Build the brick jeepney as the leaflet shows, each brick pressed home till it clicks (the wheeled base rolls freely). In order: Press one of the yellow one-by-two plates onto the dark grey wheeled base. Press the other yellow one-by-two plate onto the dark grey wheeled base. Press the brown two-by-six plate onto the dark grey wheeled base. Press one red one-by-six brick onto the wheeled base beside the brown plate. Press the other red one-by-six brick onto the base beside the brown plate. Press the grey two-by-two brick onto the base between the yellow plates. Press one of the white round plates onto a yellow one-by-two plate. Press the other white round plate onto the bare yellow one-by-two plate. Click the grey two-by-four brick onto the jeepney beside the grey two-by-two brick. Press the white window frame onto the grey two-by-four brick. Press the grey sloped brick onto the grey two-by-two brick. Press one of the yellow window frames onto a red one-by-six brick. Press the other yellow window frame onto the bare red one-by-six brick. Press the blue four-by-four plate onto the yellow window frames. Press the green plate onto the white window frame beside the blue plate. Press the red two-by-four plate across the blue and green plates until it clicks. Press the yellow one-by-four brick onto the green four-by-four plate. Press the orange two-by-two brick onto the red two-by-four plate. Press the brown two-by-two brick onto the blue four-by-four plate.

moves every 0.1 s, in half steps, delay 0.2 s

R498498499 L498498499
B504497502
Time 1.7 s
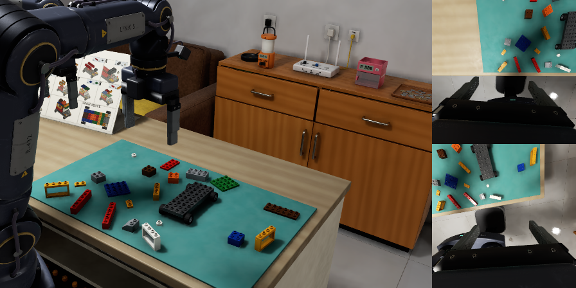C526 R470597462500600500580500439110e437536390 L401609531500600500580500440110e332536496

B516491508
B530483515
R507504503 B539477520
L506502500 B542475522
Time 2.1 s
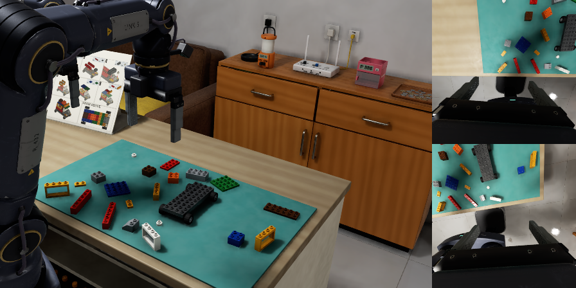C526 R475597467501600500581500441110e445536395 L404609534500600500581500441110e337536499

B540477521
B530484515
B514492507
hold
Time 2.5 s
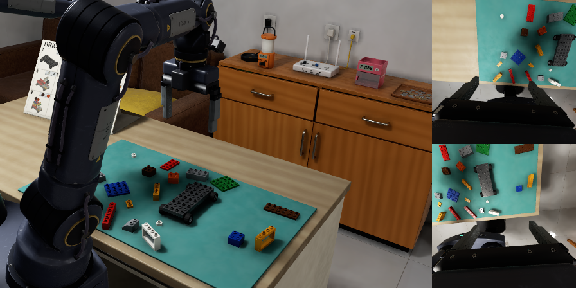C526 R491598481500600500584500446110e464536407 L417609545499600500584500446110e350536504

hold
hold
hold
hold
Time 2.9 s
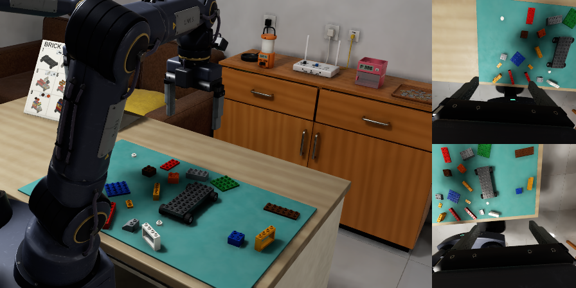C526 R490597481500600500584500446110e464536407 L416609544500600500584500446110e350536504

hold
hold
hold
hold
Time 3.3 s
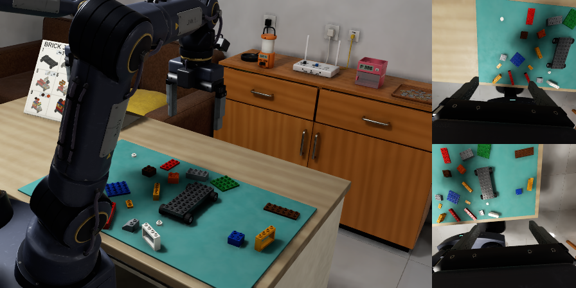C526 R491597481500600500584500446110e464536408 L416609544500600500584500446110e350536504

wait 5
L497498497
hold
hold
hold
R493516501500498500460 L496524500500502500460
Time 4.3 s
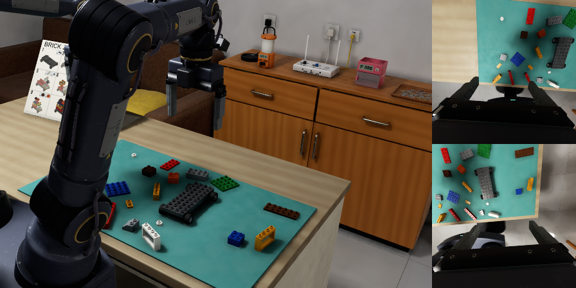C526 R491597481500600500584500446110e465536408 L416609544500600500584500446110e350536504

R489536506500494500460 L495554502500504500460
R479556515500488500460 L492578508500508500460
R468566524500482500500 L490590513500514500500
R456576532500474500500 L486598518501518498460
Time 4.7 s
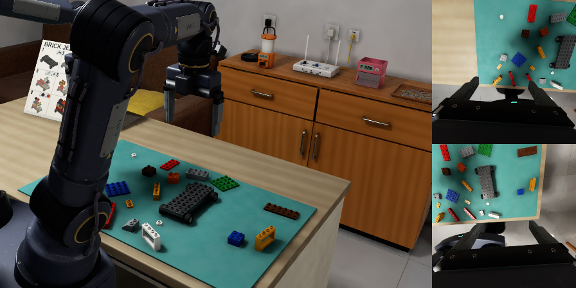C526 R489604483500600500587500450110e466536409 L415619545500600500583500444100e352537506

R447586539500468500460 L481602520501522498460
R437592547502462501460 L481600520500524500460
R432592554503458499460 L483598521500524500464
R426596558500456500467 L486592518501520498500
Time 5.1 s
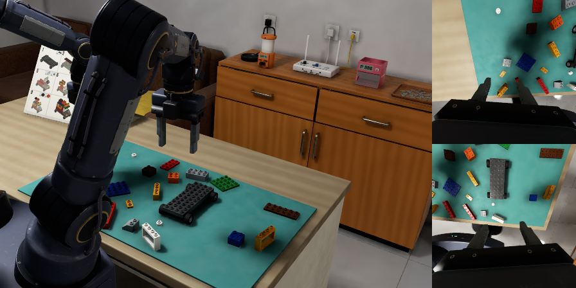C526 R478623492500600500596500471055e472537419 L412641549500600499573500431043e357540514

R424596557500456500500 L488580514503516499500
R427592556502456501500 L491558507502510501500
R429590555502456501500 L494536504500506500500
R435588551502460501500 L497516501
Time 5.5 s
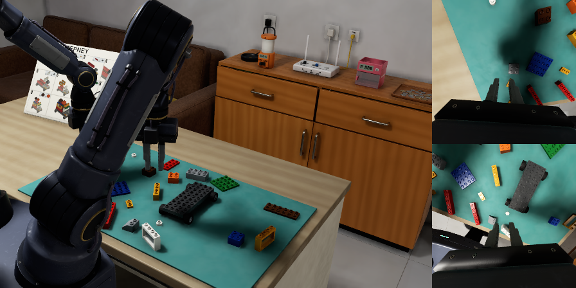C526 R464641503500600499600500500022e477541435 L410657553500600500564500423021e362544520

R442584545502466501500
R455574535502474501500
R467562527503480499500
R478548517501486498500
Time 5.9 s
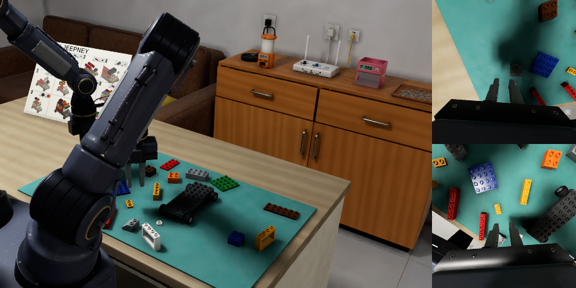C526 R450662514500600500595501530022e479552462 L410661553500600500563500422021e364546523

R485532509500492500500e502526531
R494516504502496501500
hold
hold
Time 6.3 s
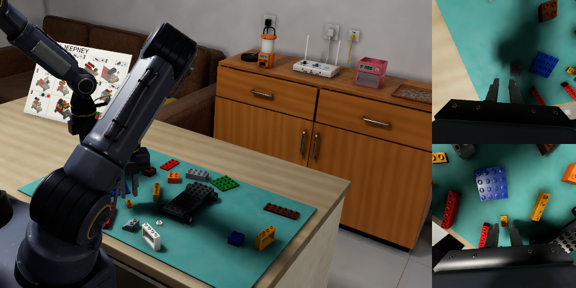C526 R446670517500600500593500537022e478558470 L410661553500600500563500422021e364546523

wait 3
R499498497
hold
R499498497
hold
hold
R501510498
R499520497500502500500
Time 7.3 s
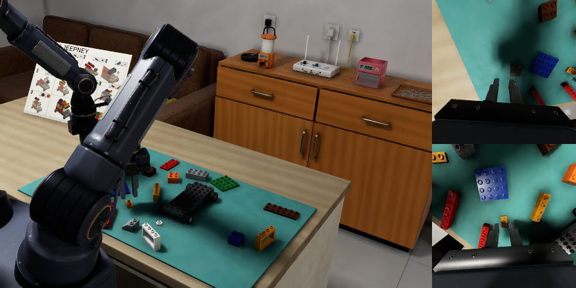C526 R446670517500600500593500537022e478557470 L410661553500600500563500422021e364546523

R498522499500504500500
R498518499500504500479
R498510499
R501504498
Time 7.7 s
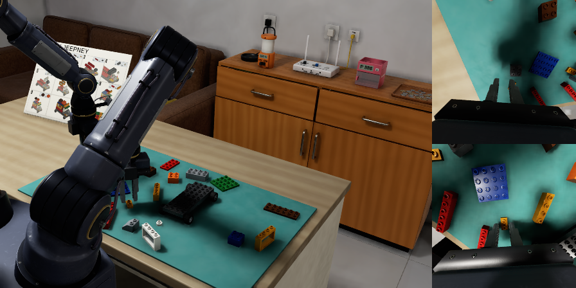C526 R446674517500600500594500535022e478559472 L410661553500600500563500422021e364546523

R501500498
hold
hold
hold
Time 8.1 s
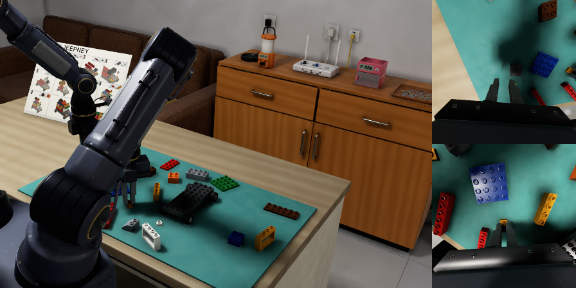C526 R446675517500600500594500535009e478560473 L410661553500600500563500422021e364546523

hold
R509478499500504500500
R521456502500510500500 L499502497500502500500
R540446508500518500500 L496510488500510500500
R560448512500528500500 L493520475500518500500
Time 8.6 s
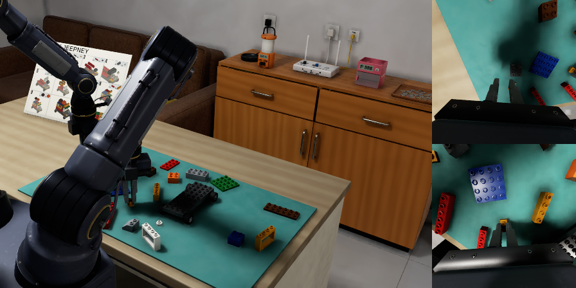C526 R448670518500600500595500532009e479557470 L410661553500600500563500422021e364546523

R583458515500538500500 L487526458502530501500
R598468519500546500500 L483528443502540501500
R608480521500548500500 L485528448501536498500
R610490522500550500500 L490524468501524498500
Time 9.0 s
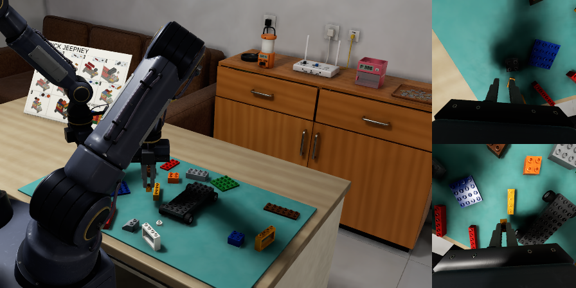C526 R465661521500600500600500505009e483555462 L407666545499600500545500411021e364546523

R610500522501550498500 L494514482500512500500
R604506522501548498500
R590510518501542498500
R568512513500532500500
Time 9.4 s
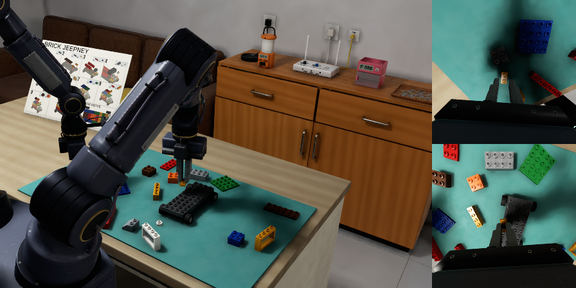C526 R489661527500600500595500469009e488559461 L406670540500600500534500406021e365546523

R546512508500522500500
R529512503501514498500
R513506501
hold
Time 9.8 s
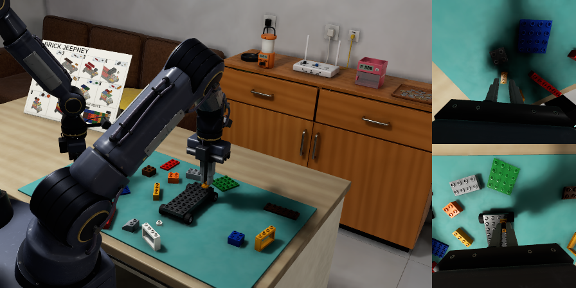C526 R500664529500600500588500452009e491563463 L406670540500600500534500406021e365546523

R498498499
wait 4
R496500498
hold
R498498499
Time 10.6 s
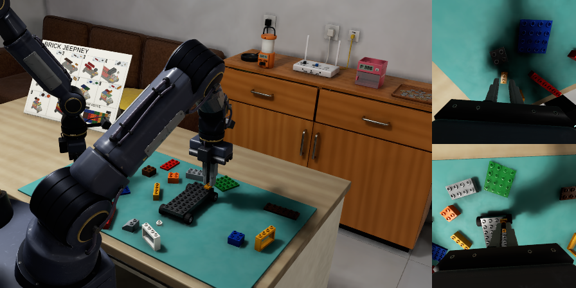C526 R500664529500600500587500452009e491563463 L406670540500600500534500406021e365546523

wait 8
R500506500
R500512500
R498510499
R496504500
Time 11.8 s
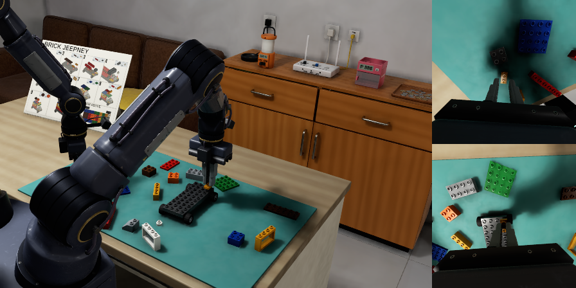C526 R500665529500600500588500452009e491564464 L406670540500600500534500406021e365546523

R496506500500500500500e507510503
R496512498
R498512499
hold
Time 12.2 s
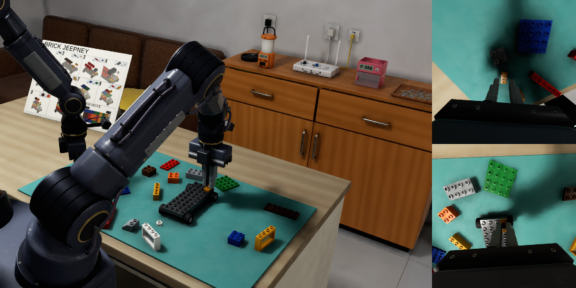C526 R500667529501600500587499451009e492565464 L406670540500600500534500406021e365546523

hold
hold
R497502497499500502510 L498510499
R497498497499500502508 L498522499
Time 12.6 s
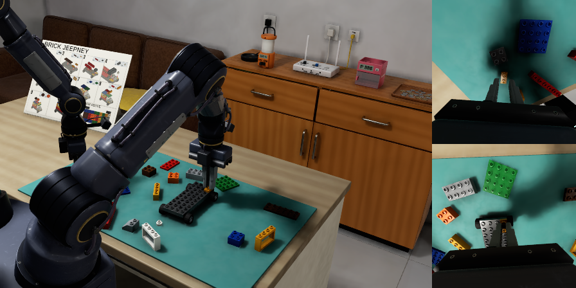C526 R500667530501600500587499451009e492565465 L406670540500600500534500406021e365546523

R496496498 L498524499
L499518497500500500479
L499510497
L500504500
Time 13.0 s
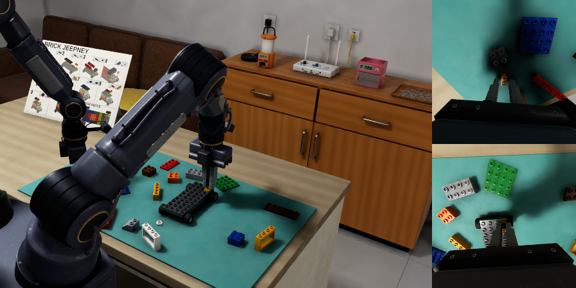C526 R500667529500600499587500452009e492565464 L406674541500600500534500406021e368548526

L500500500
hold
hold
hold
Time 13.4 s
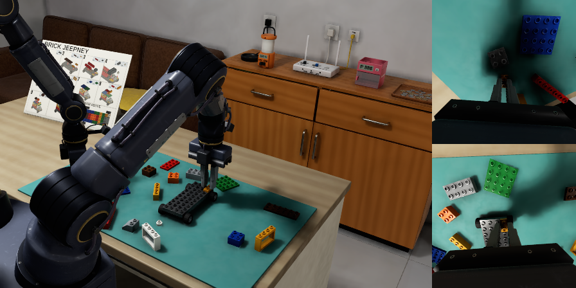C526 R500666529500600500587500451017e492565464 L406675541500600500534500406009e369549526

hold
R508488497500508500500 L501480498
R518476494500516500500 L508460497500498500500
R533472488501530498500 L528450496500494500500
R552476485501544498521 L550448495500488500500
R565484484500558500500 L578456494500480500500
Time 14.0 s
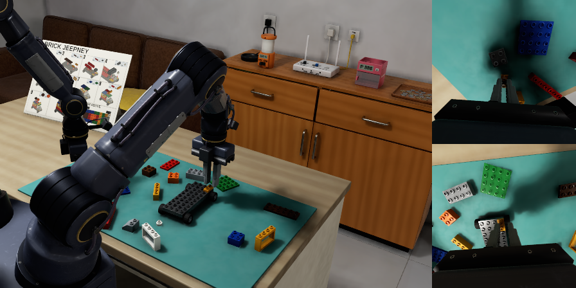C526 R504663528500600500581500441017e492563463 L409668540500600500536500407009e366546523

R576492480500568500500 L601466492500476500500
R578500478500570500500 L617476490500472500500
R578506478500570500500 L621482490500470500500
R578510480500568500500 L619490489501470498500
